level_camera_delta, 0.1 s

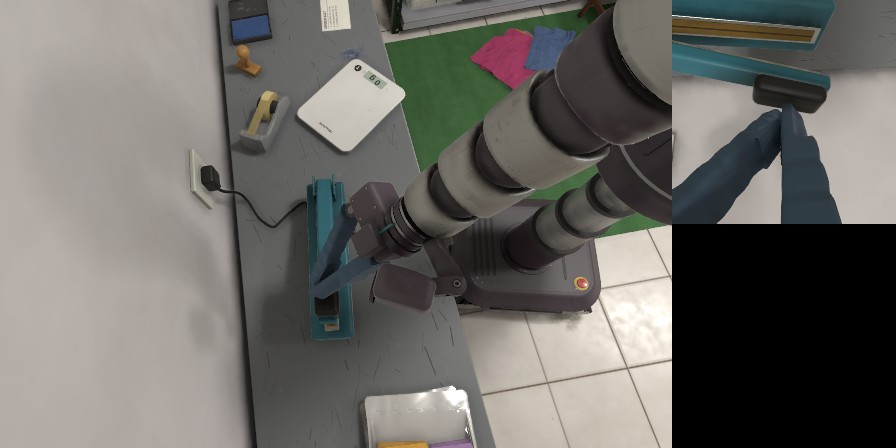R -59 584 107, -64 72 -26, 37 -1 -93, 0. Camera 775, -6 94 33, 100 6 0

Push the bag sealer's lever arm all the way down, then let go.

R498468515500500501500
